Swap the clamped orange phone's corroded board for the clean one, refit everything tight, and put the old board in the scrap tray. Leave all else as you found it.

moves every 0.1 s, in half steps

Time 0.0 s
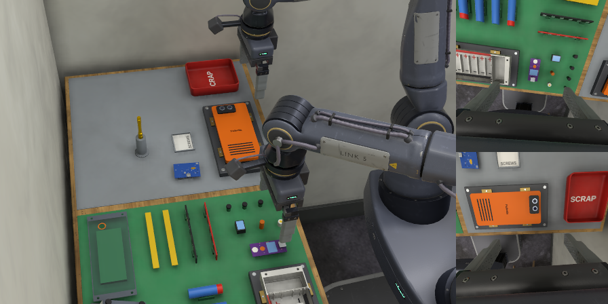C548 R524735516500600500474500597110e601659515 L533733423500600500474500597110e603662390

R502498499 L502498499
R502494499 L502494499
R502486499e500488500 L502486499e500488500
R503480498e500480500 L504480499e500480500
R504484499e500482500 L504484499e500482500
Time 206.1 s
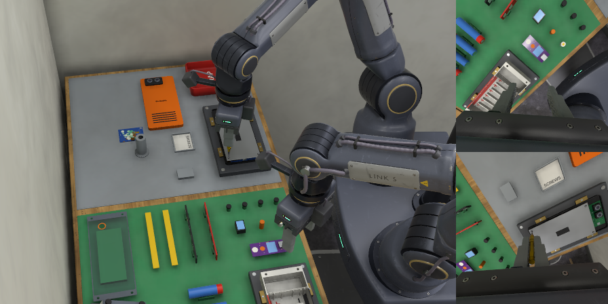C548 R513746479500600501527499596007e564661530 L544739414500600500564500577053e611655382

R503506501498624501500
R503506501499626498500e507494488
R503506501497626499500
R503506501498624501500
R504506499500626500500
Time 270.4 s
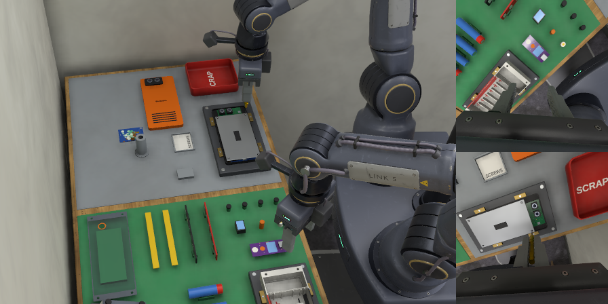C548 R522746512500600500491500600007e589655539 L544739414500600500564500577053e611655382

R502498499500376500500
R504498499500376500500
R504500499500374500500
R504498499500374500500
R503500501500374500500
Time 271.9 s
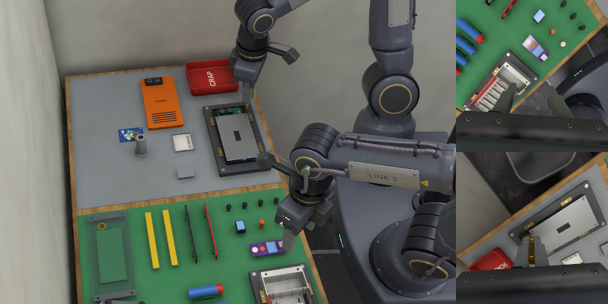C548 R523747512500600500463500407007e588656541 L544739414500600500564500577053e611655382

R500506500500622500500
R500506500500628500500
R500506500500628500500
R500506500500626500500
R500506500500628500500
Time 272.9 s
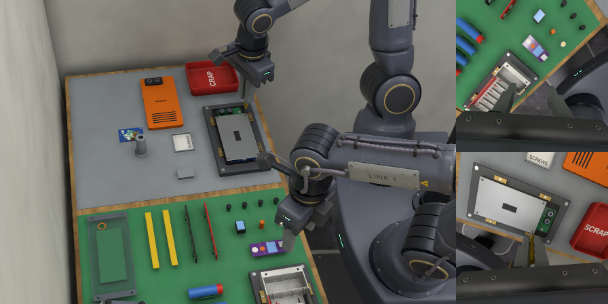C548 R522747512500600500448500586007e588655539 L544739414500600500564500577053e611655382

R502506503500628500500
R502506503500628500500
R502506503500626500500
R504506502500626500500
R504506502500626500500
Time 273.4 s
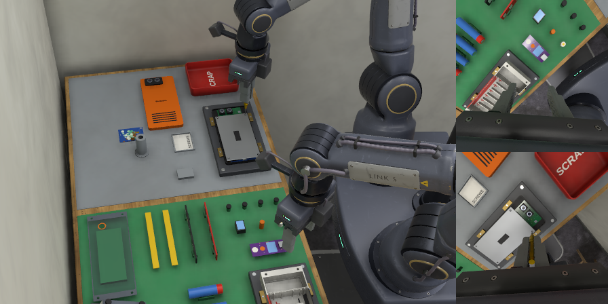C548 R522747513499600500554500584007e589655538 L544739414500600500564500577053e611655382

R504506502499628498500
R504506502499630498500
R506506501499628498500
R506506501500628500500
R506506501502628499500
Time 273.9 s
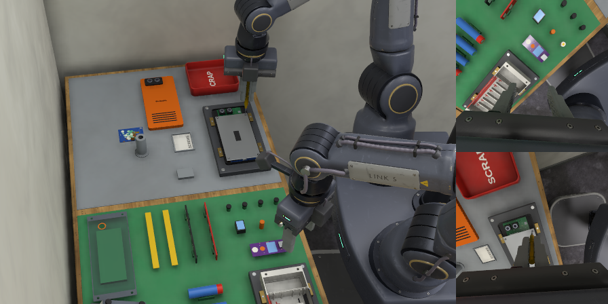C548 R523747513499600500599500488007e589655538 L544739414500600500564500577053e611655382

R504506499501628497500
R504506499499620498500
R504506499500578500500
R504506499500534500500
hold
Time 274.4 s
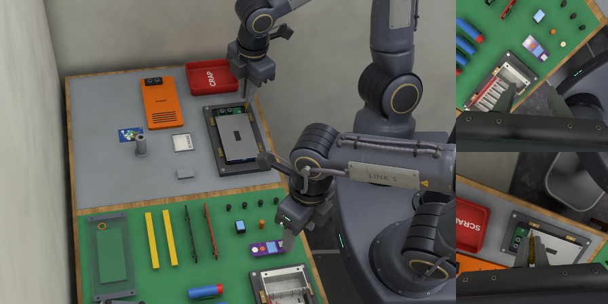C548 R523747513500600500561500421007e589655537 L544739414500600500564500577053e611655382

hold
R503500501
R503494501500498500500
R500486500500480500500
R497482499500454500500
R493486497500422500500
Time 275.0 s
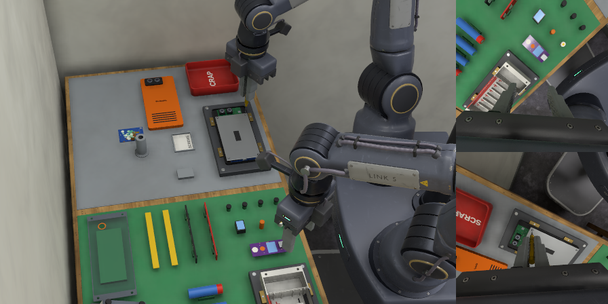C548 R523745513500600500573500431007e590655537 L544739414500600500564500577053e611655382

R492490496500400500500
R491494497500390500500
R491496497500384500500
R491498497500384500500
R491498497500382500500
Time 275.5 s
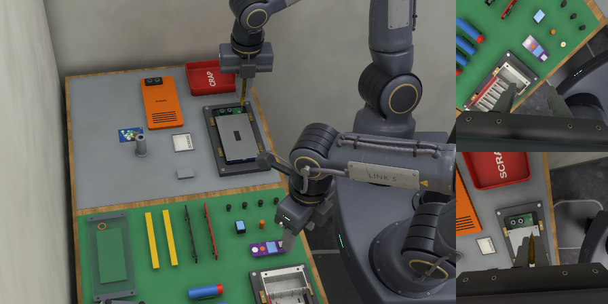C548 R520743512500600500598500521007e588655537 L544739414500600500564500577053e611655382

R491500497500384500500
R491500497500386500500
R491500497500384500500
R491498497500384500500
R491498497500386500500
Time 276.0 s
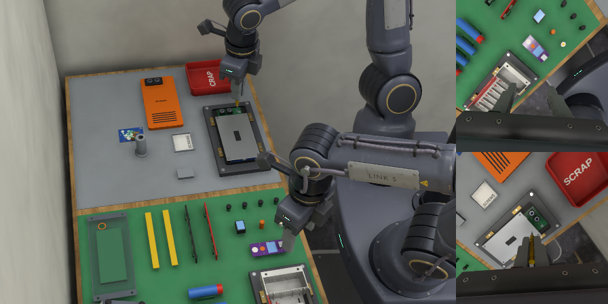C548 R517743511500600500531500595007e584656537 L544739414500600500564500577053e611655382

R491500497500386500500
R491500497500386500500
R491500497500382500500
R491500497498384501500
R491500497498384501500
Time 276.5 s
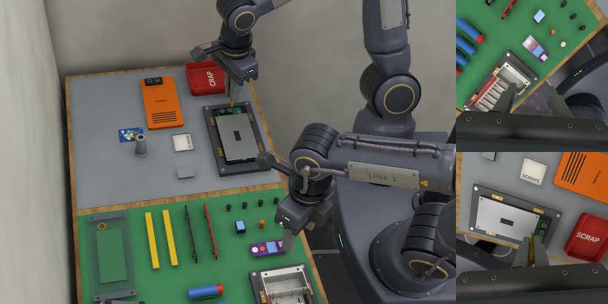C548 R514744510500600500434500575007e581657538 L544739414500600500564500577053e611655382

R491500497501384502500
R492500496501384502500
R492502496500384500500e484508513
R491502497500384500500
R489500498500386500500
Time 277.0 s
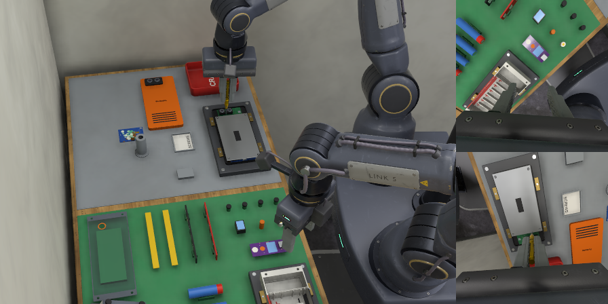C548 R511744509500600500402500481007e577658540 L544739414500600500564500577053e611655382

R491500497500386500500
R493500497500384500500
R491502497500386500500
R491500497498402501500
R493500497498426501500
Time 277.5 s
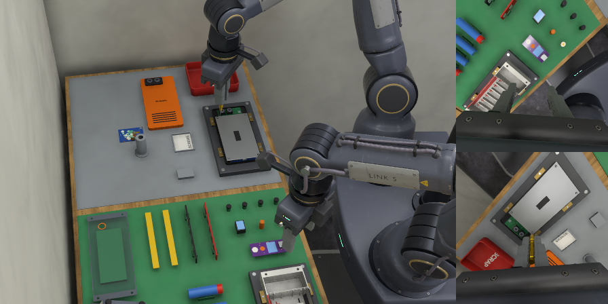C548 R508745508500600500454500411007e574660542 L544739414500600500564500577053e611655382

R499500498500458500500
R502500499
hold
hold
R501500502
R499502506
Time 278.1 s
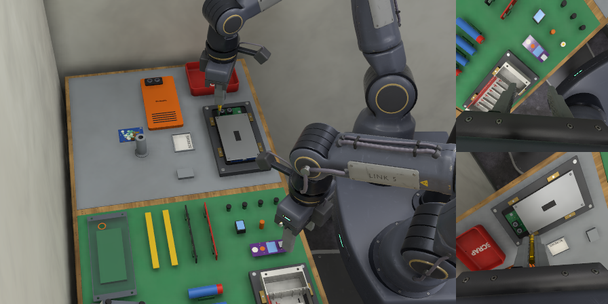C548 R507745508500600500479500402007e573661543 L544739414500600500564500577053e611655382

R499504506
R499506503
R501508502
R501510502500508500500
R502506499500548500500
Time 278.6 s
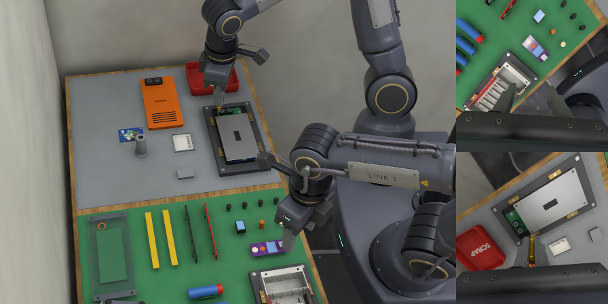C548 R507746509500600500477500403007e572661543 L544739414500600500564500577053e611655382

R502506499500594500500
R500506500500620500500
R500506500500626500500
R500506500500626500500
R500506500500628500500
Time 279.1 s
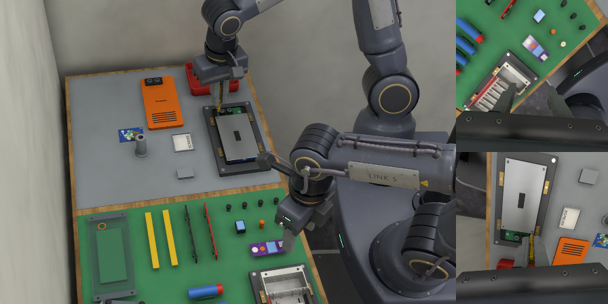C548 R507746508500600499406500465007e573660540 L544739414500600500564500577053e611655382

R501506502502628499500
R501506502502628499500
R501506502502628499500
R502506503500626500500
R502506503500628500500
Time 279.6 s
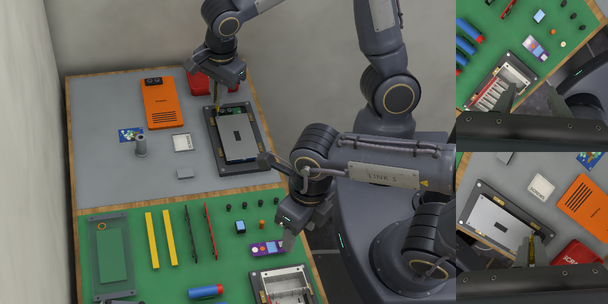C548 R506746509500600500427500569007e573658537 L544739414500600500564500577053e611655382

R502506503500628500500
R502506503501626497500
R504506502501628497500
R504506502500626500500
R504506502500626500500
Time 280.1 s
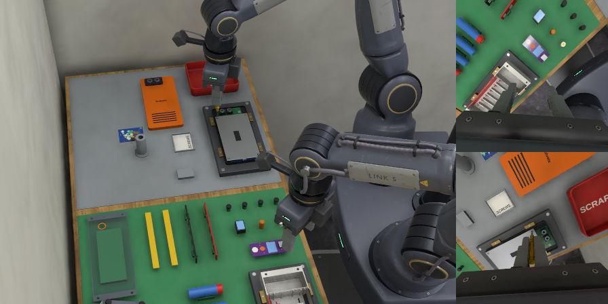C548 R506746509500600500530500595007e574657533 L544739414500600500564500577053e611655382

R506506501500630500500
R506506501499626498500
R506506501499624498500
R506506501499628498500
R504506499500628500500
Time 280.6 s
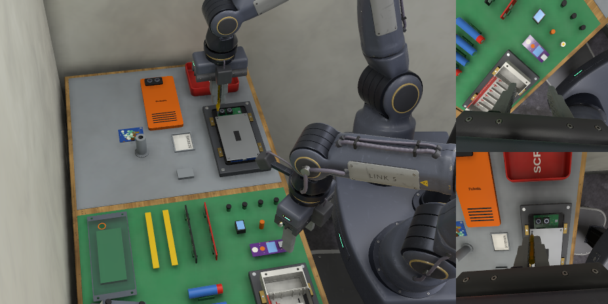C548 R506746510500600500599500514007e575656530 L544739414500600500564500577053e611655382

R504506499500628500500
R504506499500628500500
R503506498500616500500
R503506498500576500500
hold
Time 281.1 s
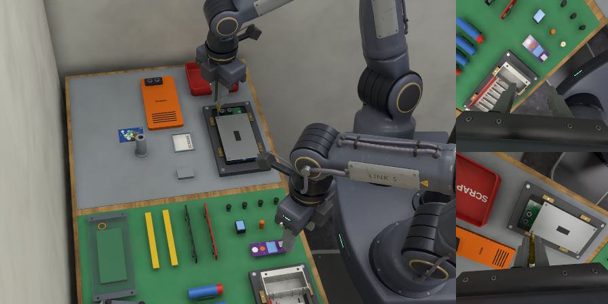C548 R507746509500600500566500425007e576655526 L544739414500600500564500577053e611655382

hold
hold
R502500499
R502494499500492500500
R500494500500452500500
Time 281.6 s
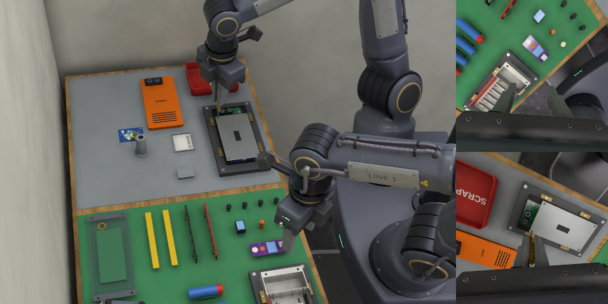C548 R507746509500600500566500425007e576655526 L544739414500600500564500577053e611655382

R501494502498406501500
R501498502498380501500
R501498502500374500500
R500498500500374500500
R500498500500376500500
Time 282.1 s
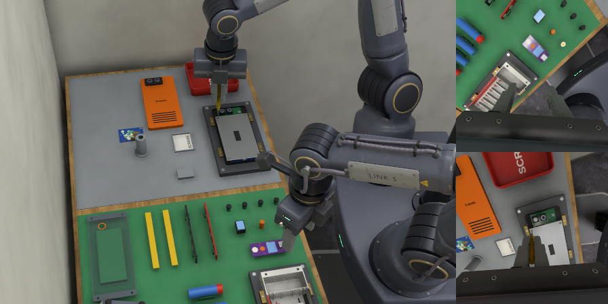C548 R507746509500600500599500513007e576656530 L544739414500600500564500577053e611655382

R500498500500374500500
R500500500500378500500
R501500497500374500500
R502500499500374500500
R502498499500374500500
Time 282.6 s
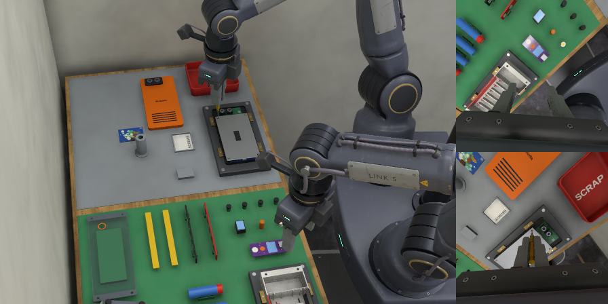C548 R506746509500600500531500595007e575657533 L544739414500600500564500577053e611655382

R502498499500376500500
R502498499500376500500
R502498499500376500500
R503498498500374500500
R503500498500376500500
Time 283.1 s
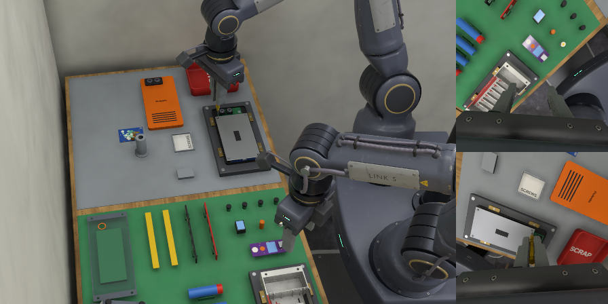C548 R506746509500600500428500570007e574658536 L544739414500600500564500577053e611655382

R503500498500376500500
R503498501500376500500
R503498501500376500500
R503498501498378501500
R504500499498374501500
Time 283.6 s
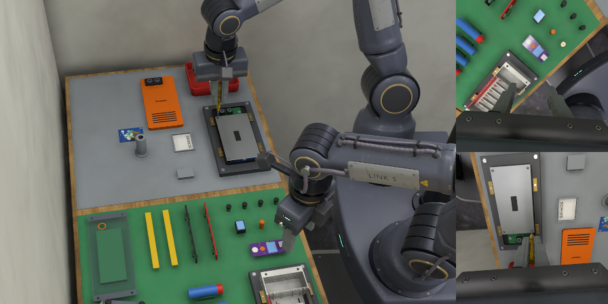C548 R507746509500600500406500466007e573659539 L544739414500600500564500577053e611655382

R504500502500376500500
R504498502500374500500
R503500501500384500500
R503506501500422500500
R503510501500478500500
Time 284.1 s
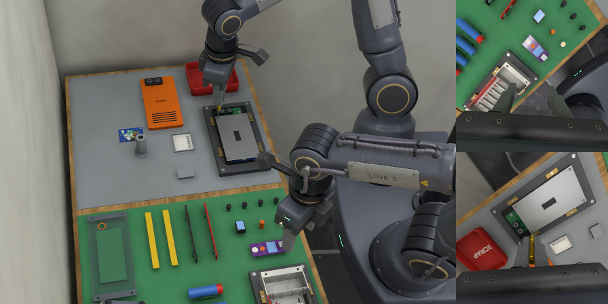C548 R507746509501600500477500403007e572661542 L544739414500600500564500577053e611655382

R502506499498544501500
R501506497500596500500
R501506497500622500500
R499506498500628500500
R500506500500628500500
